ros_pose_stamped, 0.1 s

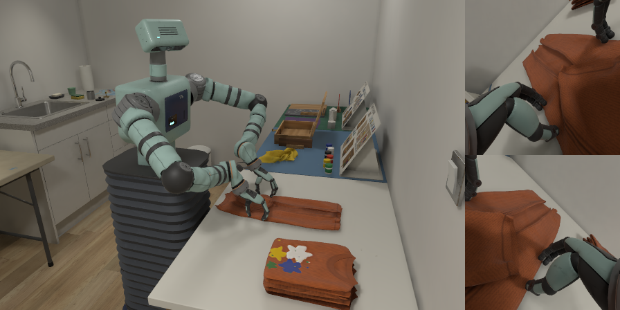R 431 -89 18, 0 7 -100, 100 -3 0, 41, tips 13 13 105, 18 66 105, 4 66 105. L 419 92 17, -2 -7 -100, -100 -2 2, 40, tips 12 -13 104, 18 -65 105, 4 -65 105. Base. Camera 737 -1189 690, -31 88 -35, 94 33 -3
right_pose: {position: {x: 0.4310, y: -0.0888, z: 0.0177}, orientation: {x: -0.716, y: -0.697, z: -0.024, w: 0.025}}
right_gripper: {position: 0.0406}
right_thumb: {thumb_x: 0.0126, thumb_y: 0.0128, thumb_z: 0.1049}
right_index: {index_x: 0.0179, index_y: 0.0659, index_z: 0.1053}
right_middle: {middle_x: 0.0035, middle_y: 0.0661, middle_z: 0.1051}
left_pose: {position: {x: 0.4194, y: 0.0915, z: 0.0167}, orientation: {x: 0.715, y: -0.698, z: 0.015, w: 0.031}}
left_gripper: {position: 0.0402}
left_thumb: {thumb_x: 0.0124, thumb_y: -0.0126, thumb_z: 0.1041}
left_index: {index_x: 0.0176, index_y: -0.0654, index_z: 0.1052}
left_middle: {middle_x: 0.0035, middle_y: -0.0655, middle_z: 0.1051}
base: {forward: 0.0000, left: 0.0000, turn_left: 0.000}

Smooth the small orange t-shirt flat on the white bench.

right_pose: {position: {x: 0.4303, y: -0.0889, z: 0.0124}, orientation: {x: -0.716, y: -0.697, z: -0.025, w: 0.025}}
right_gripper: {position: 0.0402}
right_thumb: {thumb_x: 0.0127, thumb_y: 0.0129, thumb_z: 0.1049}
right_index: {index_x: 0.0179, index_y: 0.0661, index_z: 0.1053}
right_middle: {middle_x: 0.0036, middle_y: 0.0662, middle_z: 0.1050}
left_pose: {position: {x: 0.4187, y: 0.0914, z: 0.0104}, orientation: {x: 0.715, y: -0.698, z: 0.017, w: 0.031}}
left_gripper: {position: 0.0403}
left_thumb: {thumb_x: 0.0126, thumb_y: -0.0126, thumb_z: 0.1041}
left_index: {index_x: 0.0176, index_y: -0.0655, index_z: 0.1052}
left_middle: {middle_x: 0.0028, middle_y: -0.0654, middle_z: 0.1058}
base: {forward: 0.0001, left: 0.0000, turn_left: 0.000}
